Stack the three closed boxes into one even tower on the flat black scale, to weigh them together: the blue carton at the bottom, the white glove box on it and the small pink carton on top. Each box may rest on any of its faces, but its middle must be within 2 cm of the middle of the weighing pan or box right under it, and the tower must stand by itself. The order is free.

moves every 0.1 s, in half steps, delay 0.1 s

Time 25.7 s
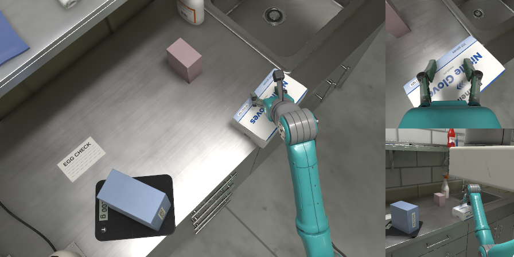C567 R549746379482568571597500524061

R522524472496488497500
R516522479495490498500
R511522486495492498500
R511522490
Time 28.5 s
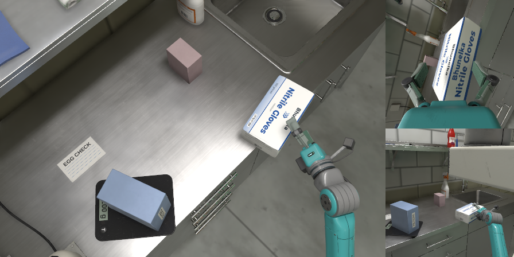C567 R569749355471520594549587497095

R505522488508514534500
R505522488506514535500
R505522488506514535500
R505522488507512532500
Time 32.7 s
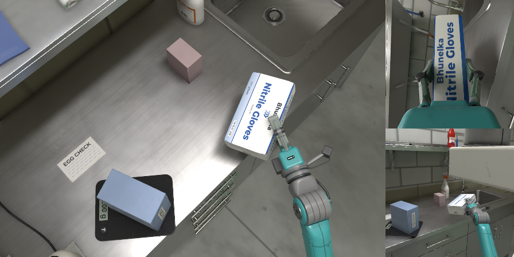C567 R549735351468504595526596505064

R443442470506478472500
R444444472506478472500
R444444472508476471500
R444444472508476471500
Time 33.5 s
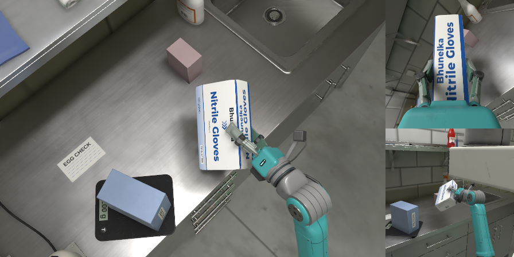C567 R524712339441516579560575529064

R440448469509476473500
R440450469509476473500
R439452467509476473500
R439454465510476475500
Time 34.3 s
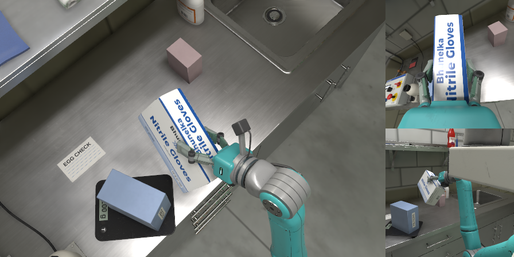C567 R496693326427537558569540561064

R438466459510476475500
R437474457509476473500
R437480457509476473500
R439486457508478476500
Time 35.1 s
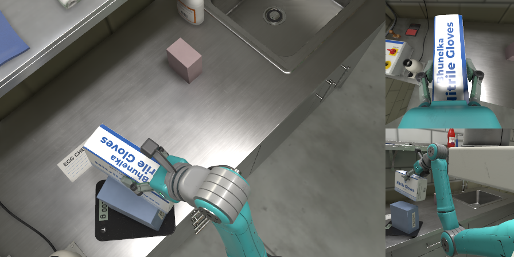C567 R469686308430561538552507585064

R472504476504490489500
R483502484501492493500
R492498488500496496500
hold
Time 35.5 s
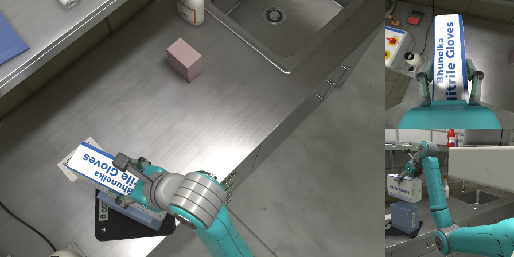C567 R462688303434567533545501589064

R500496496
hold
hold
hold
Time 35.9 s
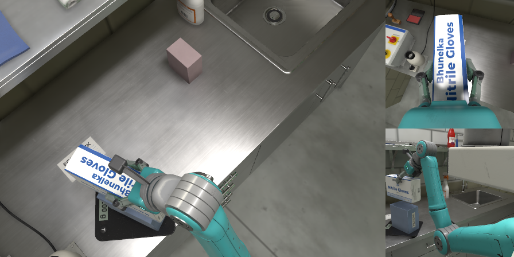C567 R461688303434568532544500590064

hold
R504496500
hold
R504496500
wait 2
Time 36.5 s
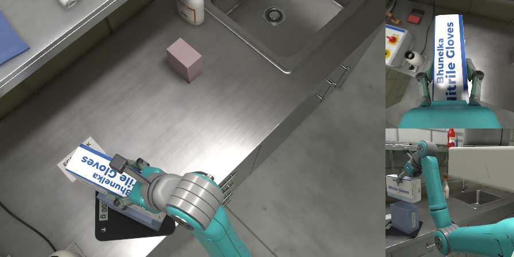C567 R461688303434568532544500590064

hold
R501500497
R501506497
R503516496500498500500
R503524496
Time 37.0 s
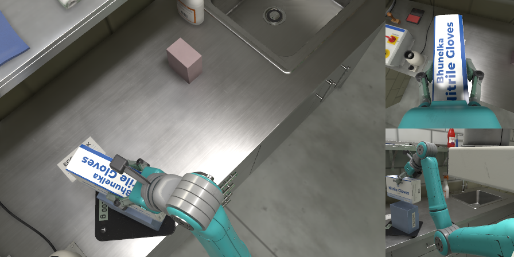C567 R461690303434568532544500590064

R500530496
R500528496
R503522496502500499500
R503516496
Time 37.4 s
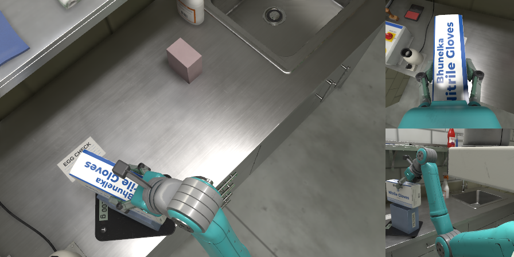C567 R461696302434568532544500590064

R501506497
R502502499500500500532
hold
hold
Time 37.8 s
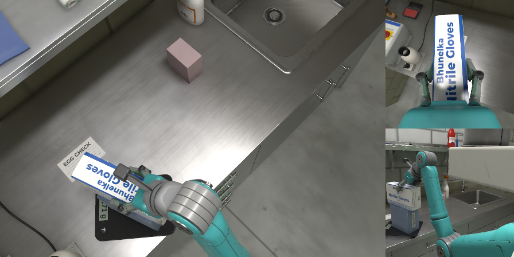C567 R461699302434568532543500590064

hold
hold
hold
hold
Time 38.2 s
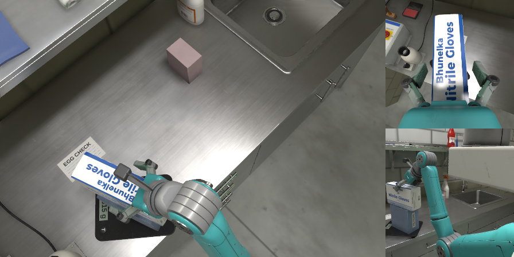C567 R461699302434568532544500590096

hold
R505490497501500502500
R511480495502500504500
R516466492504500507500
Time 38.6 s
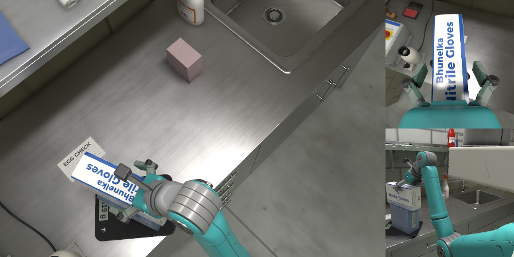C567 R461699302434568532544500590096

R520454495505500511500
R528446506504500513500
R531448523505502515500
R535458545503506514500
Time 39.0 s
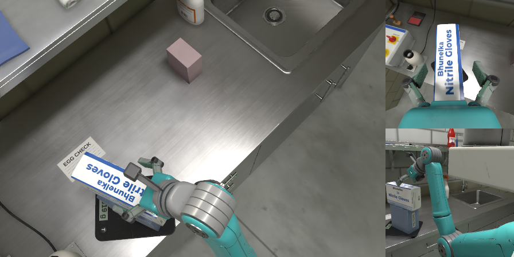C567 R465690302429562534544500590096

R534474566501508511500
R536492583501508506500
R537508593501510506500
R537520598500510504500
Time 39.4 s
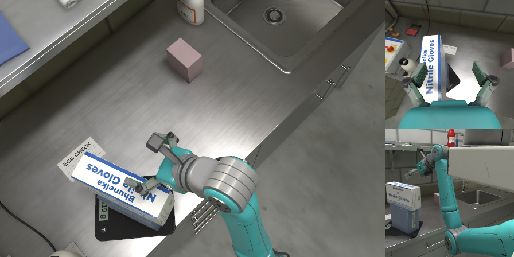C567 R473685316427556539548502588096

R534532597502510504500
R534540592504510503500
R532548589504512503500
R531552587504512503500
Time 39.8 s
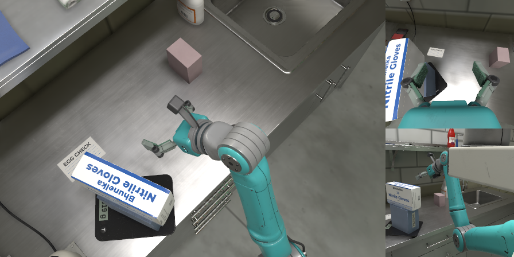C567 R480692337428554544554503584096

R531556585505510502500
R532558583505510502500
R529560582503510501500
R530562583503510501500
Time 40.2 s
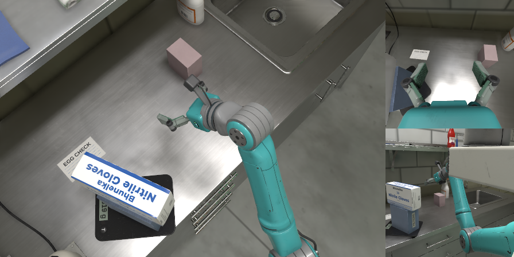C567 R487704357431552551560502580096

R531562581504510503500
R531564581505512502500
R528564580504512500500
R527560578503510501500
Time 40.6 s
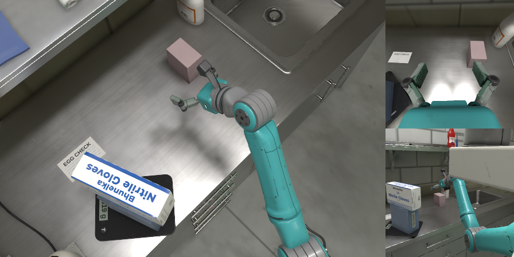C567 R493718375434550557566501575096

R524556573504510503500
R523552565504510503500
R518546556503508501500
R512534543503506501500
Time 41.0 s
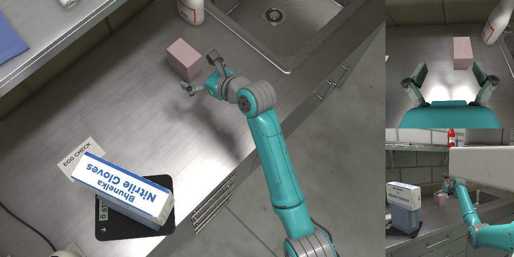C567 R499731392438548562571501570096

R509524531
R507516519502504499500
R504510509
R501502502
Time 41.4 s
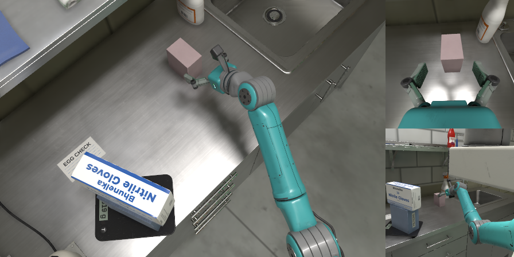C567 R501738400440547564573501568096

hold
hold
hold
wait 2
R498496496
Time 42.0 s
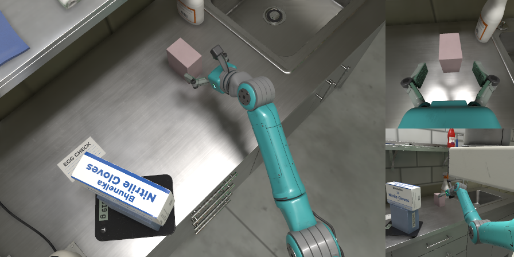C567 R501738401440547565574500568096

hold
hold
hold
R498500501
R494504505500500500496
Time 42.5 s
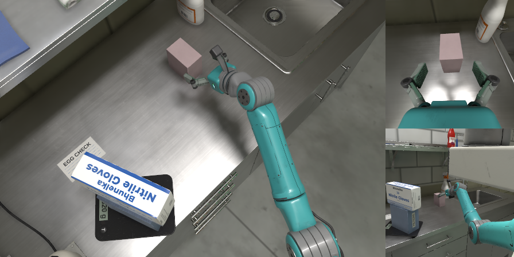C567 R501738401440547565574500568096

R487510511
R484514517500500500491
R480520523
R477522527503500501487
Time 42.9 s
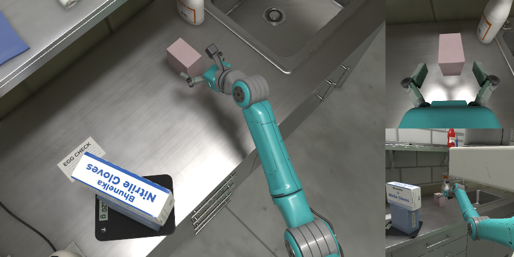C567 R498742404440547565573500568095

R478520524
R482516518500502500500
R487510511
R494506505500500500460
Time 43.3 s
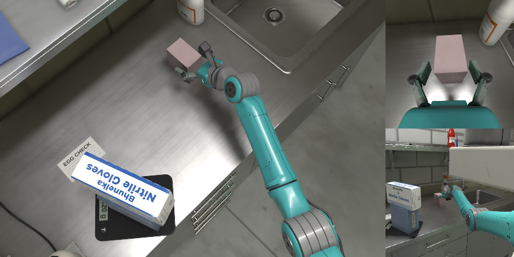C567 R493747409440547565574500567083

R497500504500500500460
R500498500500500500460
R499496498500500500460
R501496497500500500490
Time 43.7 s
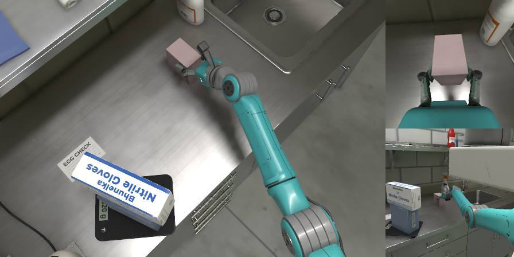C567 R492748411440547565574500568059

R501496497500500500490
R501496497500500500490
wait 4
R502490495
R502482490
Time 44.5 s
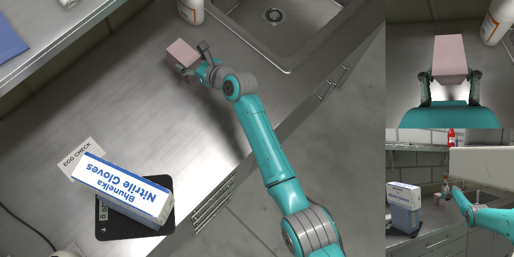C567 R492748411440547565574500568059

R500470482
R498460472502498499500
R493446459500496500500
R490434447500494500500
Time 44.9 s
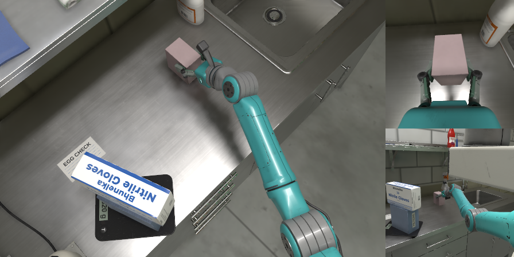C567 R492742407440547565573500568059

R485426438500492500500
R482424431498492501500
R477422426498492501500
R476422423500490500500
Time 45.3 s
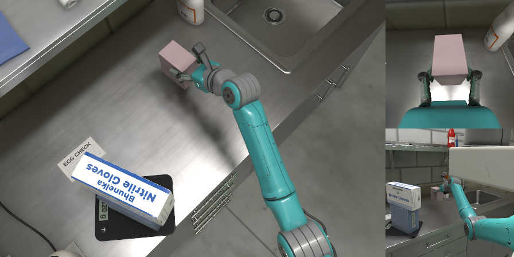C567 R489728394437548562570500571059

R477422422500490500500
R477422422500492500500
R476422423498492501500
R477422422498492501500
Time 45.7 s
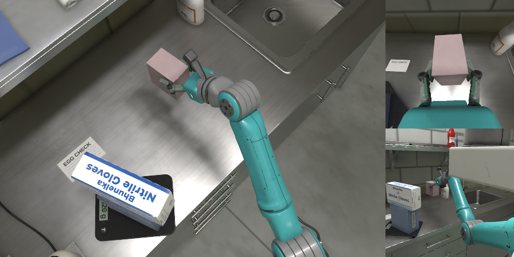C567 R484712378434548558566500575059

R477422422500492500500
R477424420500492500500
R478424419500492500500
R478424419500492500500
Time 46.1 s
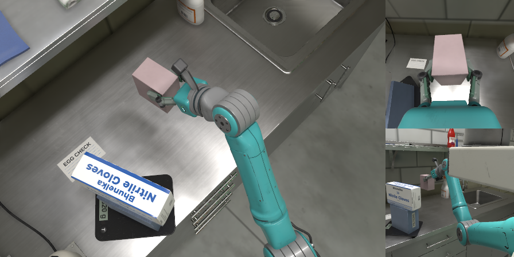C567 R479696361431549554562501579059

R477426418500492500500
R477428416498490501500
R478430415498490501500
R478434415501492502500
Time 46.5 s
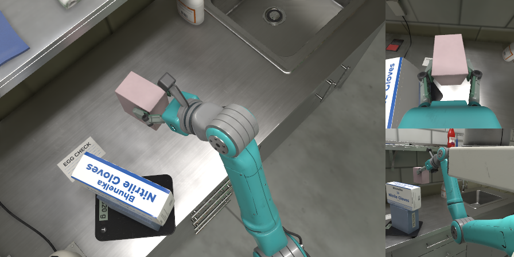C567 R474681343428549549557501582059

R477442411501492502500
R475452408501492502500
R476466409501490502500
R477480413501490502500
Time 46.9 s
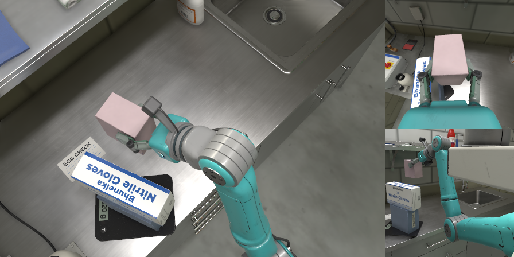C567 R469669324425548546553502585059

R479492421501492502500
R481502429502492499500
R485506447502494499500
R490508462
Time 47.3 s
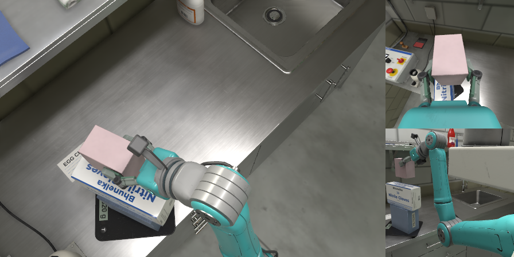C567 R464667307422547541547501588059

R494506474500496500500
R499502485
R501500493
hold
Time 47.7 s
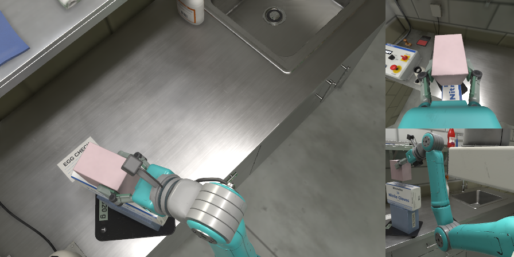C567 R462669301421547540545500589059

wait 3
R504496498
R504496500
R504496500
hold
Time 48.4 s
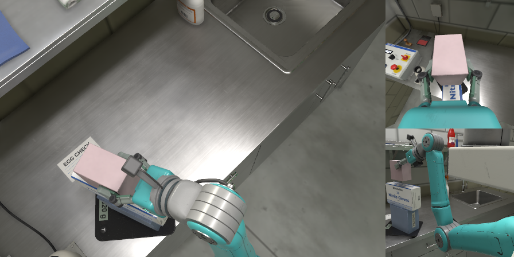C567 R462669301421547540545500589059

hold
R504502498
R504510498
R504518500501502502500
R504524500
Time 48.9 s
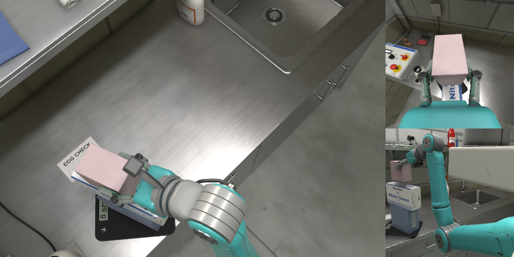C567 R462671301421547540545500589059

R504524498
R504520498
R502512499
R502504499499500498537
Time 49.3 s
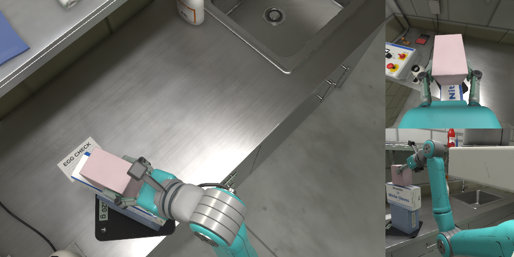C567 R463676301421547541546500589059

hold
hold
hold
hold
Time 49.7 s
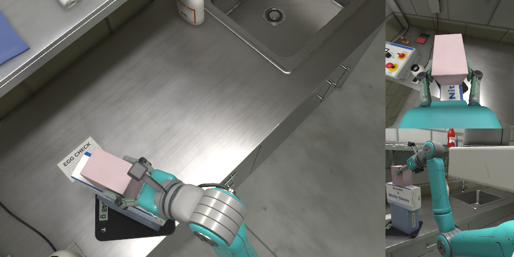C567 R463677301422547540546500589066

hold
hold
hold
R509494496501500502500
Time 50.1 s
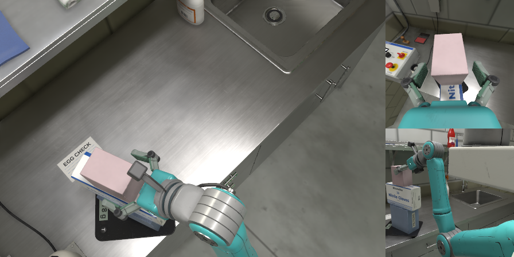C567 R463677301422547540546500589096

R516488492
R526484485501500502500
R537480480502500504500
R549480474503500505500
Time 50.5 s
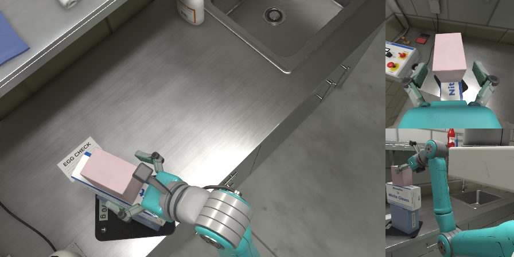C567 R466675300421546541546500589096

R560484468504500507500
R564492467504500507500
R565498468504500507500
R557502470504500507500
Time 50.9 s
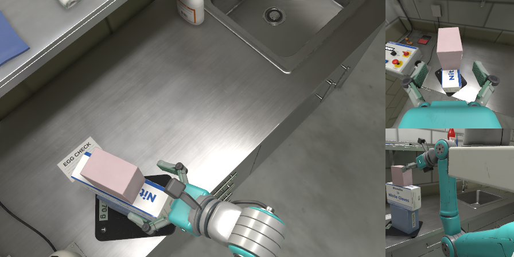C567 R478673294419541542546500589096

R546504475503500505500
R531506482502500504500
R522502489
R511500495
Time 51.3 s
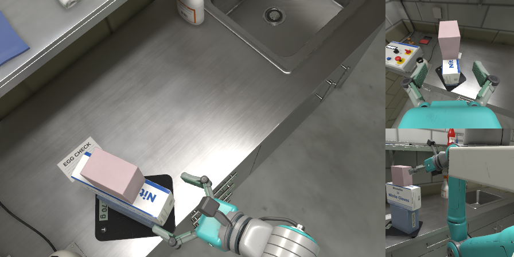C567 R488674288418536543547500588096

hold
hold
hold
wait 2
R501498497501500502500
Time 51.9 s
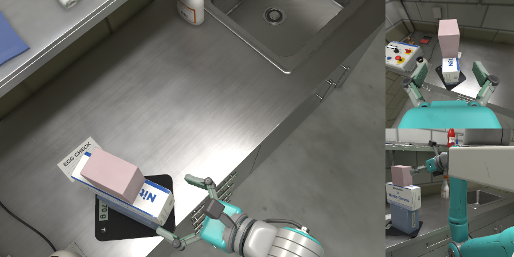C567 R489674288418537543547500588096

hold
hold
hold
hold
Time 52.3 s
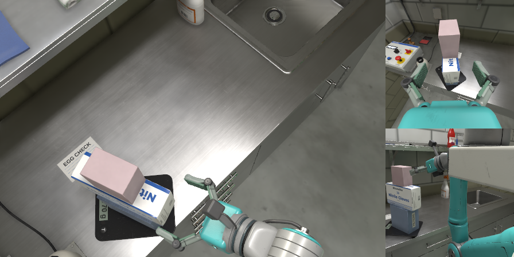C567 R489674288417536543547501588096

hold
hold
hold
hold
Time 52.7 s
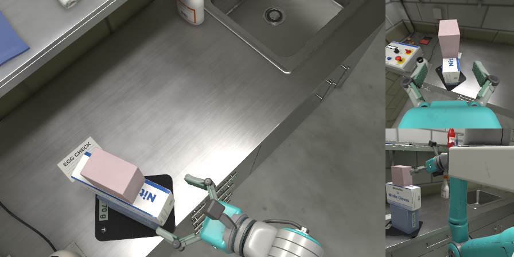C567 R489674288417536543547501588096

hold
hold
hold
hold
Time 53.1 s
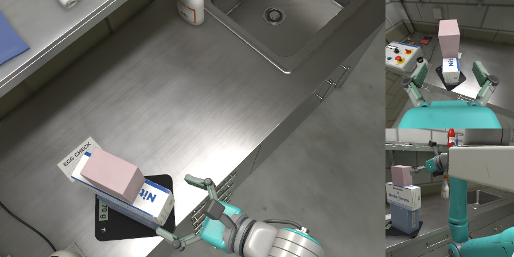C567 R489674288417536543547501588096

done
